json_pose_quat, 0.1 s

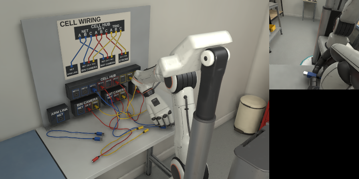R 374 -223 9, -16 -39 -91, -93 36 0, 0, tips 24 51 154, 26 80 156, 9 61 96, -14 58 86, -30 57 77. Base. Camera -317 573 772, 69 -55 -47, -62 -79 1
{"arm": {"position": [0.374, -0.223, 0.009], "rotation": [0.180, 0.551, -0.806, 0.120], "gripper": 0.000, "thumb": [0.024, 0.051, 0.154], "index": [0.026, 0.080, 0.156], "middle": [0.009, 0.061, 0.096], "ring": [-0.014, 0.058, 0.086], "little": [-0.030, 0.057, 0.077]}, "base": [0.000, 0.000, 0.000]}

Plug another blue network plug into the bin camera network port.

{"arm": {"position": [0.375, -0.223, 0.029], "rotation": [0.181, 0.550, -0.806, 0.120], "thumb": [0.026, 0.054, 0.153], "index": [0.027, 0.076, 0.154], "middle": [0.009, 0.061, 0.092], "ring": [-0.014, 0.058, 0.082], "little": [-0.030, 0.058, 0.075]}}
